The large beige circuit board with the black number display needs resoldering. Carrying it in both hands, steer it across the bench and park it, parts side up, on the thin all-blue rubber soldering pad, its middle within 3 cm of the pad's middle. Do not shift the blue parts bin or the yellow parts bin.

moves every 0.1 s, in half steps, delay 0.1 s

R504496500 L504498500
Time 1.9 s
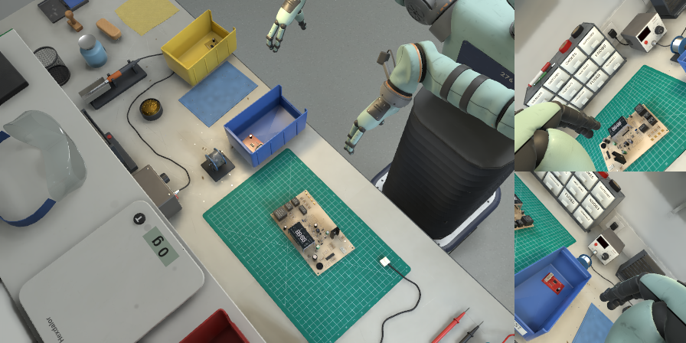C564 R501740454500600500424500435081t513490603i518589604m503590605e539732530 L542737380500600500576500565081t513510603i518411604m503411605e614682345

R503504499 L503506499
R501520498e507504505 L501522498e497508507
R501536498e507518505 L501536498e498516510
R501542498e500536500 L501540498e498524506
R503532499e499536497 L503532499e500520506
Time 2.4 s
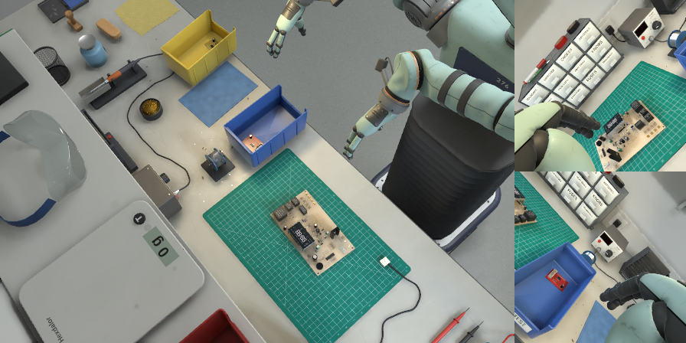C564 R501746453501600500424500435081t513490603i518589604m503590605e540734531 L541744380500600500576500565081t513510603i518411604m503411605e614684345

R506516502e500524500 L506514502e504510510
R509498504 L507496503e504498512
L507490503
hold
hold
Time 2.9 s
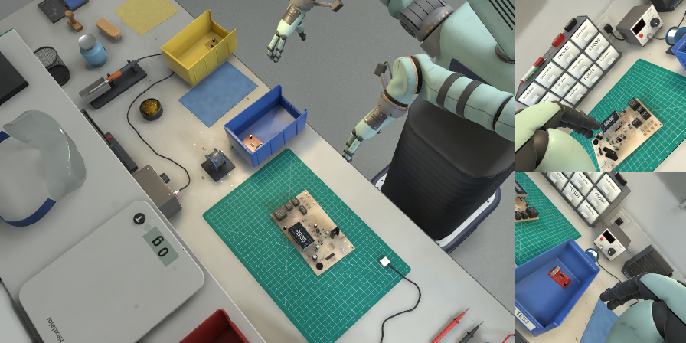C564 R502749454500600499424500435081t513490603i518589604m503590605e541740531 L542747380500600500576500565081t513510603i518411604m503411605e616686347

hold
hold
Re487518490
Re476538484
R504496502e475540481 Le497502501
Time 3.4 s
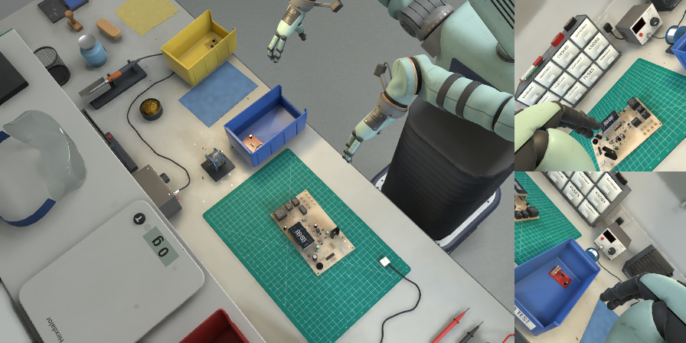C564 R501750453500600499424500435081t513490603i518589604m503590605e539741530 L542747380500600500576500565081t513510603i518411604m503411605e615686347

Re478538480
Re476538475
Rt500501501i500499501m500498500e474538470 Lt500499501i500501501m500502500
R505498489t500505501i500495501m500495500 L504502495500504504500t500493501i500507501m500507500
R505500476t500504501 L505508489499508508500t500489501i500512501m500512500
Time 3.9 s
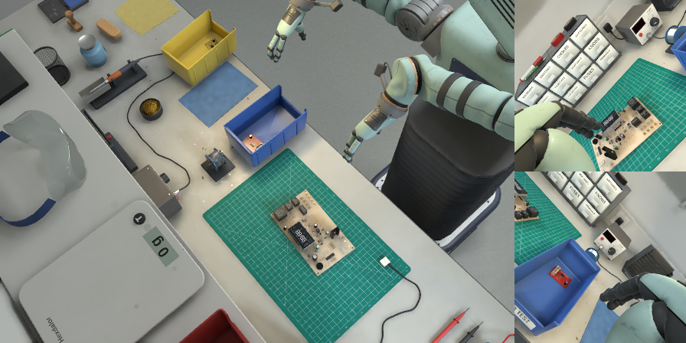C564 R501750453501600499424500435081t513490604i518588605m503589605e533752524 L542748380500600500577500564081t513509604i518412605m503411605e615686347

R506500464503502503500t500507501i500496500m500495500 L508514482500512511500t500486501i500510500m500512500
R507502451i500500499m500495500e482468482 L511520474500516515500t500487500i500506499m500512500
R510504439501500503500i500502499e479460476 L512526470500522522500t500488500i500507499m500512500
R509508430503502503500t500501500i500503498e478442474 L513532469499526523500t500494500i500510500m500511500e513526462
R509510426i500503498e479434467 L515532469499524523500t500494500i500510500m500505500e525546435
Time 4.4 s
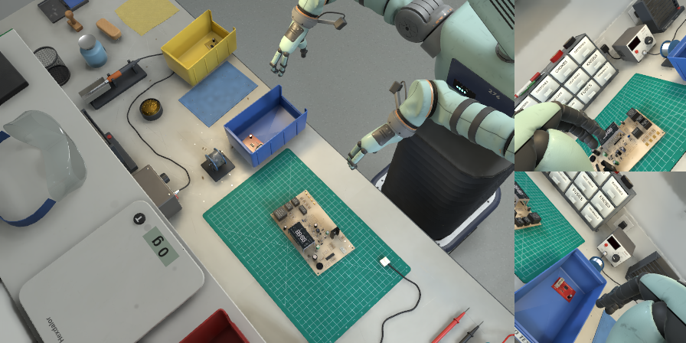C564 R503752440499600502423501436070t513498605i517579607m503581605e529744520 L543754374485599500585513551051t513491605i518427606m503430605e620691336

R509508430501502503500i500503498e477438460 L517528475501524524500t500496500i500504500m500504500e525560428
R507514430501502503500t500505501i500504499m500498500e459480442 L517534475501524524500t500498500i500501500m500501500e527566435
R508510423501502503500t499500500i500506498m500499500 L518530477498526525500t501487498i500508499m500506499
R511514416501500503500t500499500i500503498 L519534480498526525500t500499500i500502500m500501500
R511516416502500505500i500502498m500501500 L523534481500526526500t500489498i500508499m500504499
